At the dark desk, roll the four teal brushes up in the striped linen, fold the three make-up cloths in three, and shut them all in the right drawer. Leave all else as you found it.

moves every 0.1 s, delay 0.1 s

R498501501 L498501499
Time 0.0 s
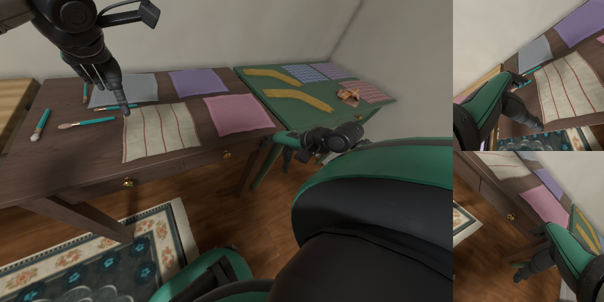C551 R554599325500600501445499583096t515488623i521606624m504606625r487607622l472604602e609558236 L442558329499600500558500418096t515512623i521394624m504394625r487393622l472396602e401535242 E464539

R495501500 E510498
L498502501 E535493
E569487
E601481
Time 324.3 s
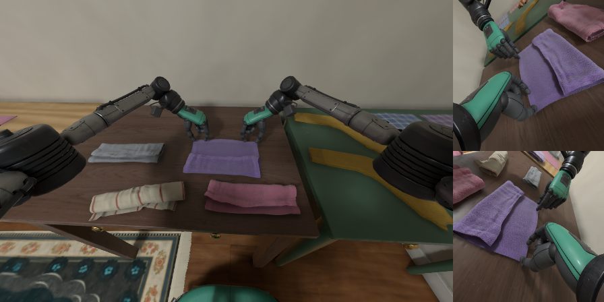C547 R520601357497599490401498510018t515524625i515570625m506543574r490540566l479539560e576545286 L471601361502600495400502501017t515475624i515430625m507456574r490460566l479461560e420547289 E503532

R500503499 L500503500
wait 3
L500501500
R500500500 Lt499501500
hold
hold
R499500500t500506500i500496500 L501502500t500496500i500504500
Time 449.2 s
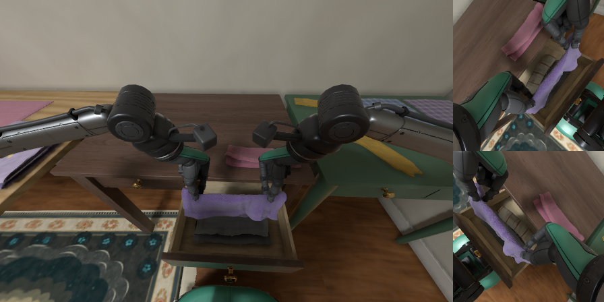C547 R523583290498590457467540585000t518536626i519553626m506545562r490543556l478542551e613542262 L482583291498590457459460418000t516462625i516444626m506455563r490457556l478458551e390537270 E503532

R499521486 L498521486
R500523487 L498523487
R500524488 L498524488
R500525489 L499525489e497506495
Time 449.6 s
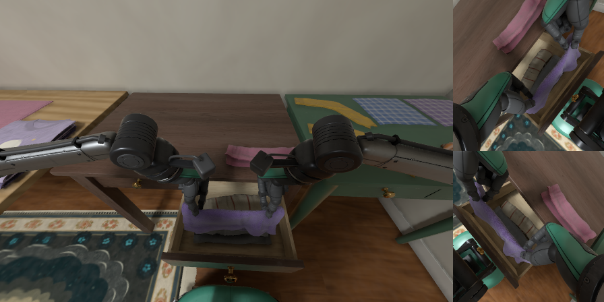C547 R522591284498590456466540585000t518536626i519553626m506545562r490543556l478542551e614544259 L481591285498590456459459419000t516462625i516444626m506455563r490457556l478458551e388540267 E503532

R500525489 L499525489
R500525489500500499500 L499524489
R500523490 L499522490
R500520491 L498519492
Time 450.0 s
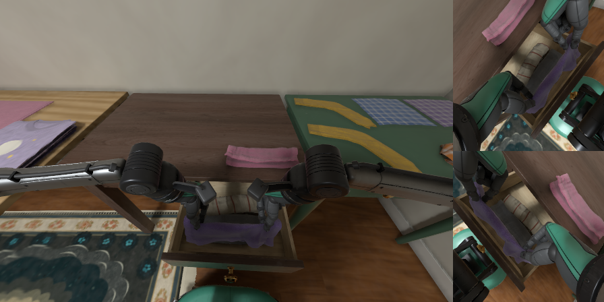C547 R522601280498590456467541585000t517536626i519553626m506545562r490543556l478542551e615548257 L481601281498590456459459419000t516462625i516444626m506455563r490457556l478458551e387544266 E503532

R500515493 L499514494
R501510495 L499510495
R501505497 L499506497
hold
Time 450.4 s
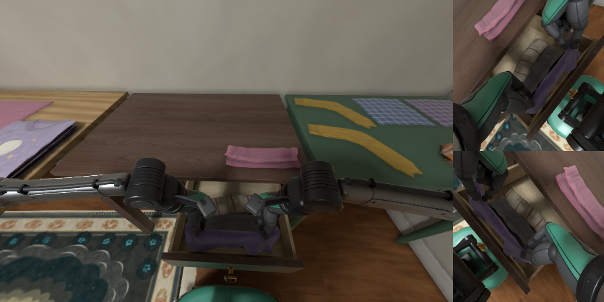C547 R522607278498590456467541585000t517536626i519553626m506545562r490543556l478542551e615551256 L481607279498590456459459419000t516462625i516444626m506455563r490457556l478458551e387546265 E503532

hold
hold
hold
hold
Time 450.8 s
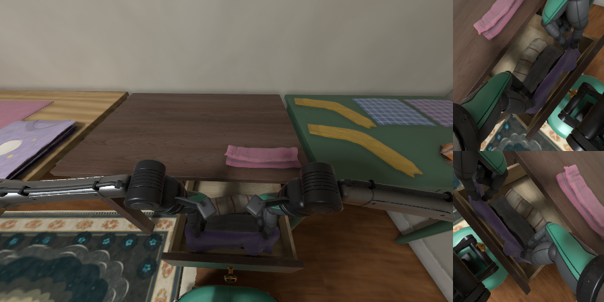C547 R522607278498590456467541585000t517536626i519553626m506545562r490543556l478542551e615551255 L481607279498590456459460418000t516462625i516444626m506455563r490457556l478458551e387547265 E503532

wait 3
R501502500 L499501501
R501505502 L499504502
R501507503 L499507503
R501509504 L499509504
R501510505 L499510506
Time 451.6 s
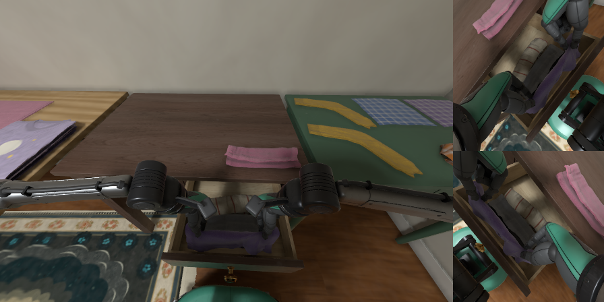C547 R522609279498590456467541585000t518536626i519553626m506545562r490543556l478542551e615551255 L481609280498590456458460419000t516462625i516444626m506455563r490457556l478458551e387547265 E503532

R501510507 L500510507
R501509508 L500509508
R502509508501500500500 L500509509
R502508509 L499508509501500500500
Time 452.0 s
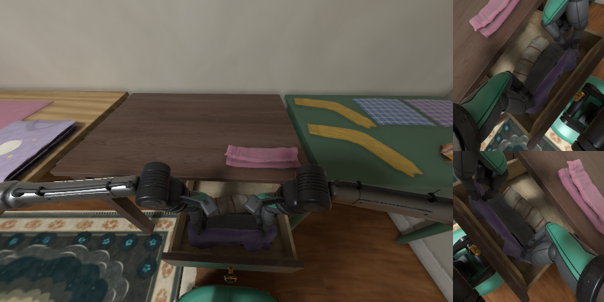C547 R522613281498590456467541585000t517536626i519553626m506545562r490543556l478542551e614553256 L481612282498590456459459419000t516462625i516444626m506455563r490457556l478458551e388549265 E503532

R502508510 L499507510502500500500
R501507511501500500500 L500507510
R501508510502500500500 L500508511
R502507510503499499500 L500508511502500500500
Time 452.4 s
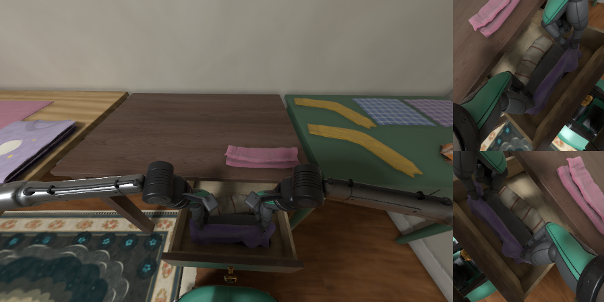C547 R522616285497590457467540586000t518536626i519553626m506545562r490543556l478542551e613554257 L481616286498590457458461418000t516462625i516444626m506455563r490457556l478458551e389550266 E503532

R502507510503499499500 L499507510504500500500
R502507510504500499500 L499507509505500500500
R502508509504500500500 L499508509504500500500e501500501
R502509508505500500500 L500509508504500500500e502500502
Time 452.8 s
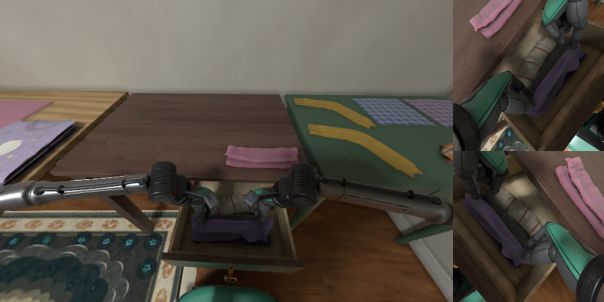C547 R522619289498592461467537587000t518536626i519553626m506545562r490543556l478542551e612555257 L481619290498592461458464417000t516462625i516444626m506455563r490457556l478458551e390551267 E503532

R502509507505500500500 L500509508505500500500
R501509505504500499500 L499508506504500500500
R501507505503500499500 L499507505504500500500
R501506504503500500500 L499506503
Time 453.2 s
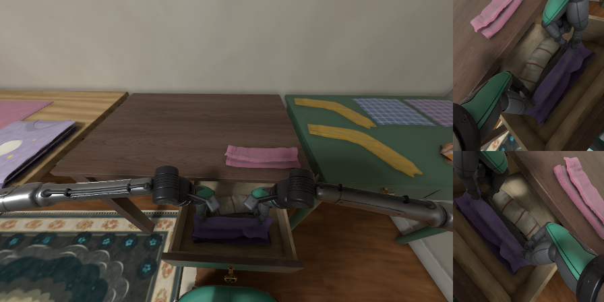C547 R523623292498594466467531589000t518536626i519553626m506545562r490543556l478542551e612557257 L482622294499594466458469415000t516462625i516444626m506455563r490457556l478458551e391552267 E503532

R502505503 L499505502502500500500
hold
R501501500501500499500 L499501501
Re500497502
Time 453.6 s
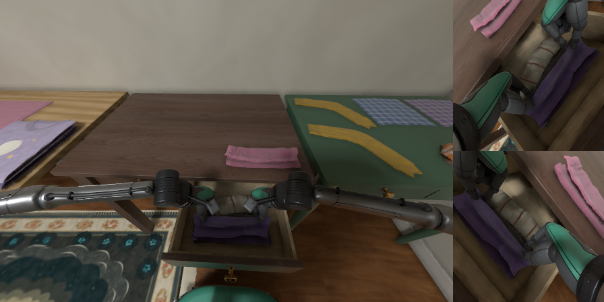C547 R523624294498595469467529590000t518536626i519553626m506545562r490543556l478542551e612557256 L482624295499595469458471414000t516462625i516444626m506455563r490457556l478458551e391553267 E503532

hold
hold
hold
R502501501501500500500 L499501501502500500500
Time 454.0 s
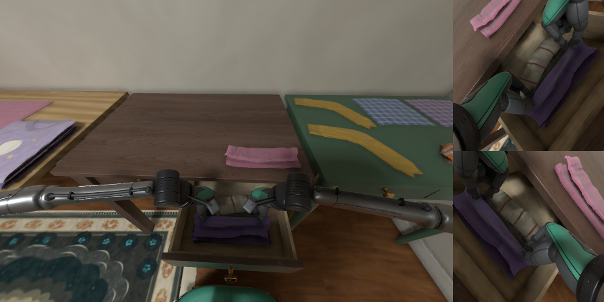C547 R523625293499595469467528590000t518536626i519553626m506545562r490543556l478542551e612557257 L482624295499595469458471414000t516462625i516444626m506455563r490457556l478458551e391553267 E503532

R502503502502500500500 L499503502
R502504502502500500500 L499504501502500500500
R501504502502500500500 L499504501502499500500
L499502501502499500500
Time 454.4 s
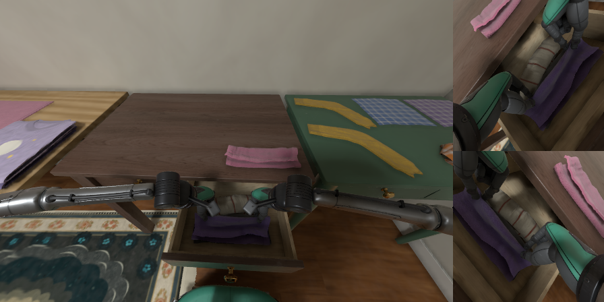C547 R523626294498596471467526591000t518536626i519553626m506545562r490543556l478542551e612557257 L482626295499596471458474413000t516461625i516444626m506455563r490457556l478458551e391553267 E503532

R501501500
L499500500
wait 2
Rt499513495i500487495m500500501r500500501l500500501 Lt501488496i502512496r500500501
Rt498504497i498498498m500499505r500500503l500500503 Lt500498498i501503498m500501504r500502503l501502502
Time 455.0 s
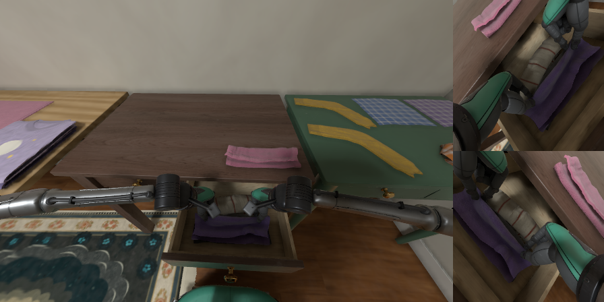C547 R523626294498596472467526591000t518536626i519553626m506545562r490543556l478542551e612557256 L482626296499596472458475413000t516461625i516444626m506455563r490457556l478458551e391554266 E503532

Rt497493499i497511500m500499506r500498507l501498506 Lt499509499i499492499m500503507r500501505l500501504
Rt498491499i497516500m500498508r500498508l501498507 Lt499513499i499489499m500501506r500502506l500502505
Rt499490500i497518498m500499507 L499499500t499514500i498488500l500501504
Rt500494500i498510499m500500502r500499503l501499503 Lt500507500i499493500m500500502r500500502l500500502
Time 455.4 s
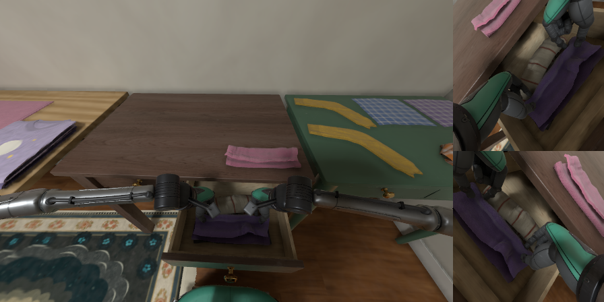C547 R523626294498596472467526591009t515529624i516563626m506543570r490541563l478540557e612557256 L481626296499596472458475413010t515471624i515435625m507457570r490459562l478460555e391554266 E503532

Rt500498500i499503500m500500502r500500502l500500501 Li500498500m500500502r500500502l501500502
Rm500501502r500500501l500500501 Lm500500502r500500502l501501502
Ri500498500m500500502r500500501 Lm500500502l501501502
R500499500 Lm500500502r500500502l500500502
Lm500500502
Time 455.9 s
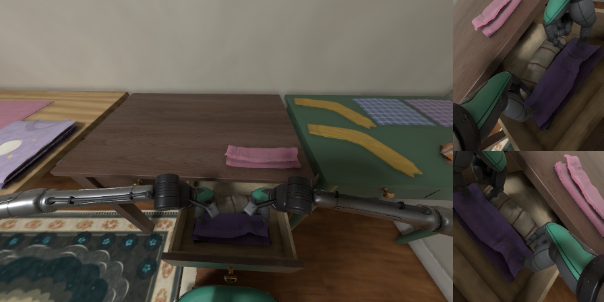C547 R523626294498596472467526591016t515525624i515569626m507543574r490540566l478539560e612557256 L481626296499596472458475413016t515475624i515431625m507457572r490459565l479461559e391554266 E503532

hold
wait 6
R500494499 L500494500
R499489499 L500489499
R499482499 L500482499
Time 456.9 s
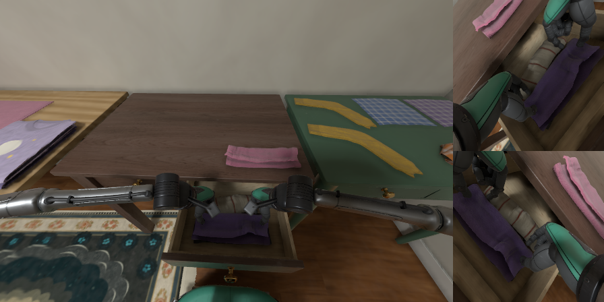C547 R523625294498596472467526591016t515525624i515568625m507543574r490540566l478539560e612557256 L481625296499596472458475413016t515475624i515431625m507457574r490459566l479461560e391553266 E503532

R500478499 L500479499
R500474499 L500475499499501501500
R500473498499500500500 L499473498
R499472499 L500472498499500500500
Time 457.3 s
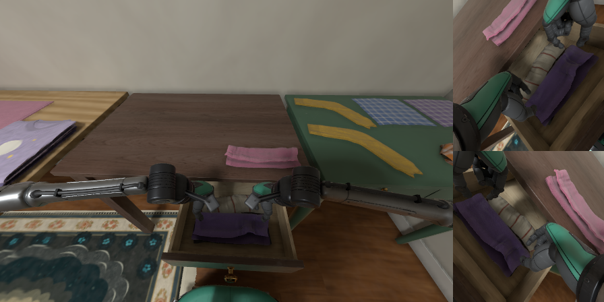C547 R523616294498596472467526591016t515525624i515568625m507543574r490540566l478539560e613554256 L482616295498596472458474413016t515475624i515431625m507457574r490459566l479461560e390551266 E503532

R499472500 L500472500e498487502
R499472502e501487505 L500473502e499486503
R500472504 L500473504
R500472506 L500473506
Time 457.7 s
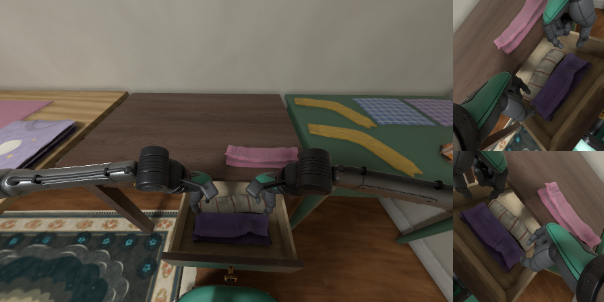C547 R523605294498596472467526591016t515525624i515568625m507543574r490540566l478539560e614550257 L481605295499596471458474413016t515475624i515431625m507457574r490459566l479461560e389545267 E503532

R500474508 L500473508
R500476510 L500476510501500500500
R500479510501500500500 L501480510
R500484508 L501484508
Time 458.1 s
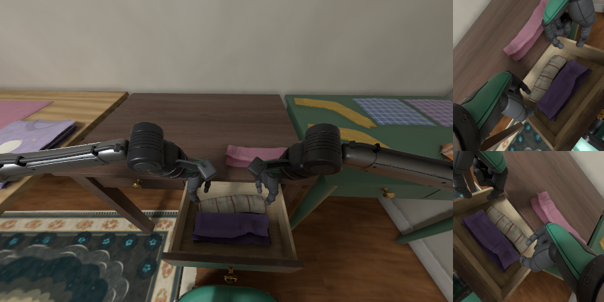C547 R523595298499596472467526591016t515525624i515568625m507543574r490540566l478539560e614546259 L482595299499596472458474413016t515475624i515431625m507457574r490459566l479461560e389542268 E503532

R501489506 L501489505
R501494503 L500494503
hold
hold
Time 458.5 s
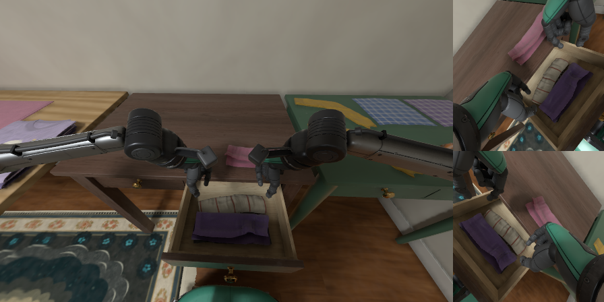C547 R523591300499596473467525591016t515525624i515568625m507543574r490540566l478539560e613545261 L482591301499596472458474413016t515475624i515431625m507457574r490459566l479461560e389540269 E503532

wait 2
R503496506t500497500i500503500 L504497506t500504500i500497500
R507493513t500494500i500506500 L509493513501500500500t500506500i500495500
R512489521501500500500 L514490521
R516488526 L517489526501500500500
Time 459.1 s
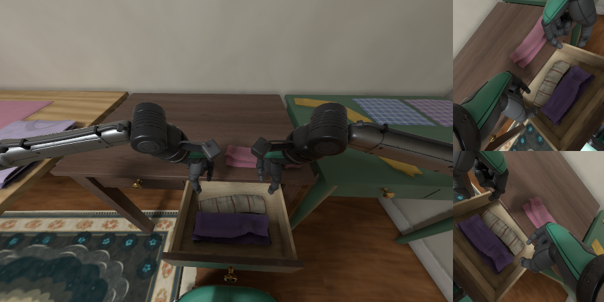C547 R525589303499596473467525591021t515521625i515572625m507543574r490540566l478539560e613544261 L484589305499596473458475413022t515479624i515428625m507457574r490459566l479461560e391540271 E503532

R519487530502500500500 L520488531502500500500e523495521
R521489532 L522489534e525494522
R522492533502500500500e502493499 L523493535502500500500
R522496533502500500500 L524496535
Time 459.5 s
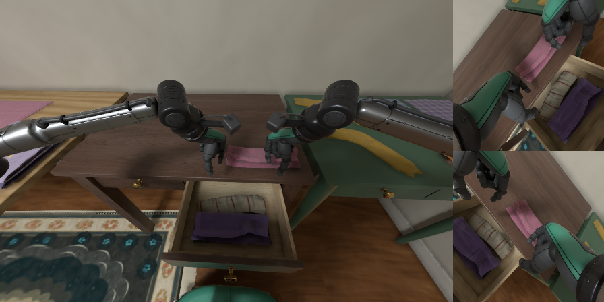C547 R533585316499597474467524591024t515519624i515574625m507543574r490540566l478539560e614542260 L492585318499597474458476412025t515481624i515426625m507457574r490459566l479461560e400538279 E503532

R522498534 L524498535502500500500
R523500533 L524501534
R524502533501500500500 L524503534502500499500
R524504532 L524504534
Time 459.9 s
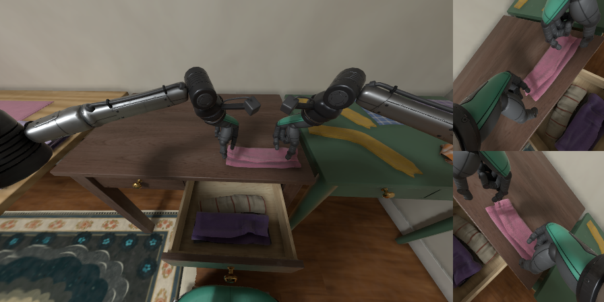C547 R541584330499597476467523592024t515519624i515574625m507543574r490540566l478539560e613541261 L501585332498597476458477412025t515481624i515426625m507457574r490459566l479461560e412539287 E503532

R523506529502500500500 L522505532
R520506526 L519506527
R516505519 L515506521
R510504514 L510505514
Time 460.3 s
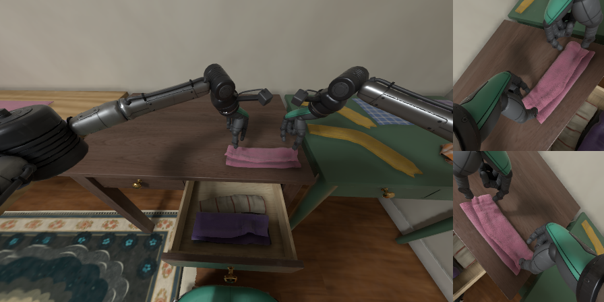C547 R550587341499597477467521592024t515519624i515574625m507543574r490540566l478539560e612542263 L510587344499597476458478412025t515481624i515426625m507457574r490459566l479461560e424540292 E503532

R505502507 L505503507
hold
L500499500501500500500
L500499500
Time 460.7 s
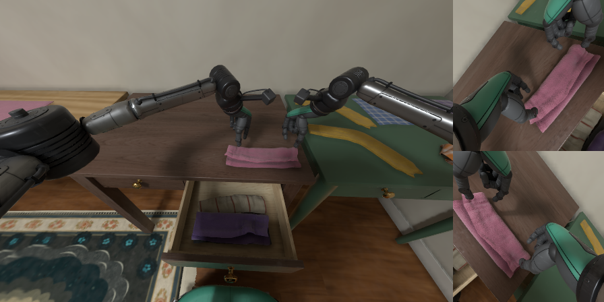C547 R552588344499597477467521592024t515519624i515574625m507543574r490540566l478539560e611543264 L512588347499597477458479412025t515481624i515426625m507457574r490459566l479461560e429540293 E503532

hold
R499501500 L500501501
R498503502501500500500 L500503503501500500500
R496506504 L499507505
R494509506501500500500 L499510507501500500500e502501500
